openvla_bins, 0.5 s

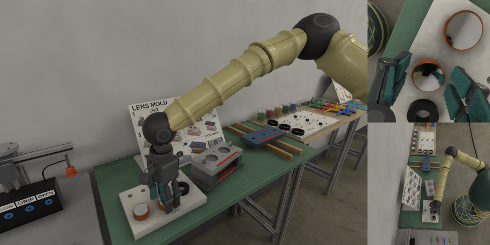R -58 229 549, 1 92 39, -69 -27 67, 61. Camera 475, -2 -92 -38

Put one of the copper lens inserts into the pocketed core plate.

129 119 125 128 128 128 80
